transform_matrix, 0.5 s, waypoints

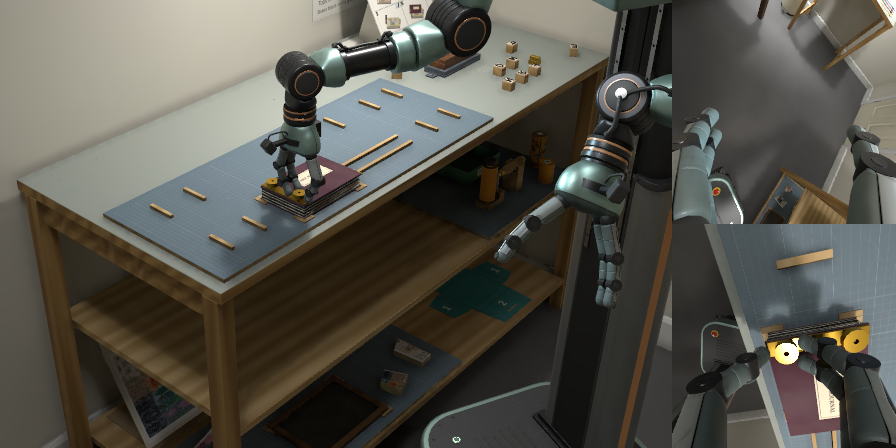R 454 -263 61, 0 0 -100, 30 -95 0, 28, tips 0 -23 145, 12 22 146, -12 22 146. L 379 410 282, 55 31 -77, 80 -44 40, 126, tips 0 75 145, 12 -74 147, -12 -74 147. Base. Camera 1074 1240 1008, -36 -77 -53, -91 41 1
right matrix: 0.955 0.298 -0.002 0.454 0.298 -0.955 -0.003 -0.263 -0.002 0.002 -1.000 0.061; gripper: 0.028; thumb: 0.000 -0.023 0.145; index: 0.012 0.022 0.146; middle: -0.012 0.022 0.146
left matrix: 0.218 0.803 0.554 0.379 0.843 -0.441 0.308 0.410 0.492 0.400 -0.773 0.282; gripper: 0.126; thumb: 0.000 0.075 0.145; index: 0.012 -0.074 0.147; middle: -0.012 -0.074 0.147
base: 0.000 0.000 0.000

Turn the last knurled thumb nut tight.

right matrix: 0.136 0.991 0.001 0.453 0.991 -0.136 -0.005 -0.265 -0.005 0.001 -1.000 0.062; gripper: 0.029; thumb: 0.000 -0.023 0.146; middle: -0.012 0.023 0.146
left matrix: 0.217 0.803 0.555 0.379 0.843 -0.441 0.308 0.409 0.492 0.401 -0.773 0.282
